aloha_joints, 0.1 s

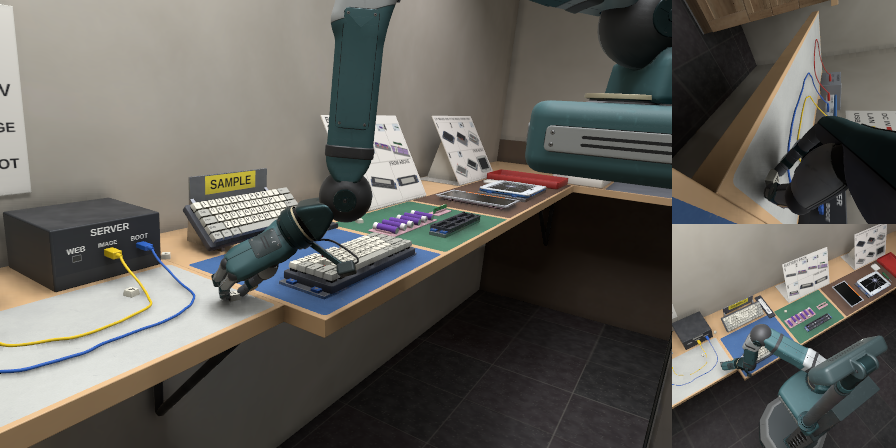R joints -34 66 112 -51 -55, 518 284 834, 62 -17 -76, 27 96 0, 5, tips 15 31 124, 16 59 125, 7 44 72. Torso joints 770. Camera -23 775 1138, 56 -79 -25, -80 -59 6
[-0.589, 1.156, 1.957, -0.887, -0.952, 0.05, 0.015, 0.031, 0.124, 0.016, 0.059, 0.125, 0.007, 0.044, 0.072, 0.770]

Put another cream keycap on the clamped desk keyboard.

[-0.588, 1.152, 1.959, -0.882, -0.937, 0.04, 0.016, 0.031, 0.124, 0.016, 0.058, 0.125, 0.007, 0.043, 0.073, 0.770]
